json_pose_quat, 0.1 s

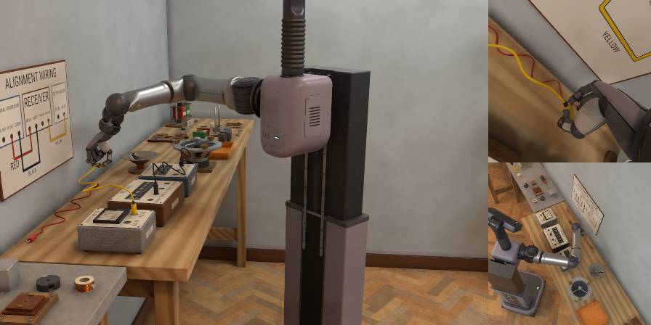R 434 -431 967, -11 19 -98, 59 -77 -22, 3, tips 14 28 90, 15 48 91, 6 38 53, -8 36 47. Base. Camera 1118 1075 1418, -62 -74 -26, -77 64 0
{"arm": {"position": [0.434, -0.431, 0.967], "rotation": [0.109, -0.942, -0.317, 0.021], "gripper": 0.003, "thumb": [0.014, 0.028, 0.090], "index": [0.015, 0.048, 0.091], "middle": [0.006, 0.038, 0.053], "ring": [-0.008, 0.036, 0.047]}, "base": [0.000, 0.000, 0.000]}

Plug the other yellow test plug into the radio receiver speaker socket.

{"arm": {"position": [0.430, -0.425, 1.011], "rotation": [0.163, -0.973, -0.165, 0.007], "gripper": 0.000, "thumb": [0.016, 0.033, 0.088], "index": [0.017, 0.042, 0.089]}}
